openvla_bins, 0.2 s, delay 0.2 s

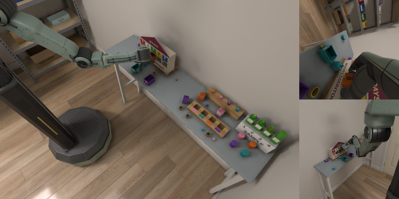R -4 -290 1264, 50 10 86, -63 -64 44, 39, tips 19 16 149, 20 96 150, 8 53 84, -13 48 76. Base. Camera 1008, -2 -55 -83

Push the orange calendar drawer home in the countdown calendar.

132 133 125 135 137 127 85 128 129 128 128 128 128 128 128 129 128 128 128 128 128 128
